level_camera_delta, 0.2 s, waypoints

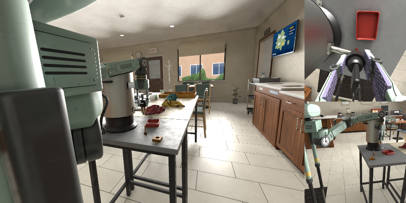R -67 164 861, 0 100 0, 99 0 -10, 40. Base. Camera 338, -1 18 98, 100 5 0

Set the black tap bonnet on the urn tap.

R500504500500500500491 B500500500
